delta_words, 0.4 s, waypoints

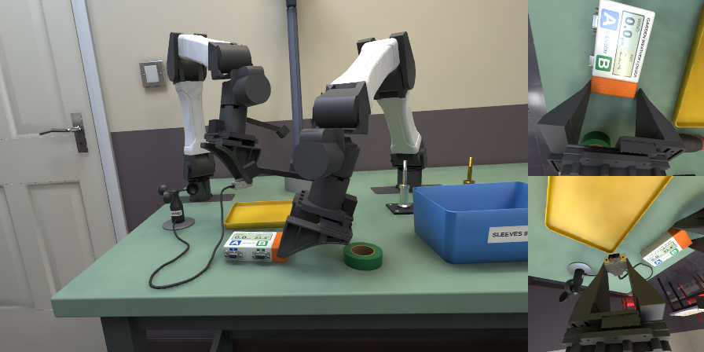R -54 156 672, -16 97 -21, 65 -6 -76, 32. L 21 240 519, -30 95 7, 21 0 98, 75. Camera 264, -2 22 97, 100 7 0

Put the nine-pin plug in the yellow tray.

R right 48 down 47 away 40 tipright 1 close 10 L right 31 up 60 away 5 tipaway 0
